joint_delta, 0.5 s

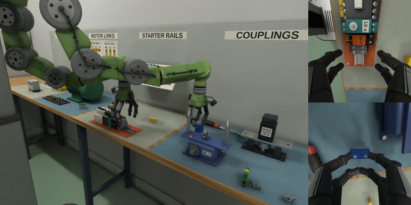R joints 30 20 46 28 142 116 -58, 548 -463 65, 0 0 -100, -98 17 0, 33, tips 19 -23 146, 18 25 146, -18 5 140, -18 -5 140. L joints -50 2 48 57 129 137 -3, 373 -158 74, -1 0 -100, 100 -3 -1, 81, tips 19 48 147, 18 -48 146, -18 -48 147, -18 47 147. Torso joints 736. Base. Camera -258 -831 439, 75 59 -30, 62 -79 1

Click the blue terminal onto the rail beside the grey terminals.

R455294645658409653816485t500537480i500449468m500472481r500528481 L545412641494439582283499t500500500i500500500m500500500r500500500 B500500500
